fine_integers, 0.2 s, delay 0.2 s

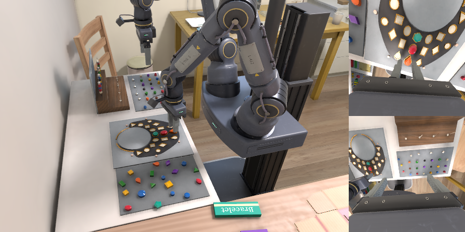R 408 -179 1035, 0 0 -100, 0 -100 0, 110. L 353 62 839, 0 0 -100, 24 -97 0, 26. Camera 555 830 1497, -21 -77 -61, -97 26 0
40803,-17888,103460,-31406,1,29,11000,35288,6246,83934,-31177,-3808,62,2611

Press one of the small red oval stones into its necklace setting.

40828,-17849,103429,-31411,6,33,11000,39931,12606,85069,-31359,-1770,88,2611
